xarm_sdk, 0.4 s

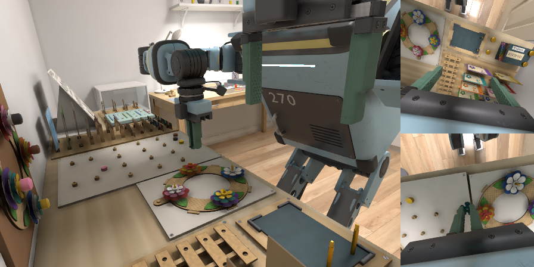R 400 -106 60, 0 -1 -100, -1 100 -1, 13. L 489 263 240, 0 0 -100, 0 100 0, 110. Base. Camera 713 424 298, -50 -80 -33, -83 55 -7
right.set_servo_cartesian([400.0, -105.7, 60.1, -179.6, -0.2, -179.5])
right.set_gripper_position(102)
left.set_servo_cartesian([489.4, 262.8, 239.9, 180.0, 0.0, -180.0])
left.set_gripper_position(850)
base.move(0.0, 0.0, 0.0)

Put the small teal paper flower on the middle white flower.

right.set_servo_cartesian([381.9, -16.8, 58.7, -179.9, -0.2, -175.1])
right.set_gripper_position(85)
base.move(-0.1, -0.2, 0.0)
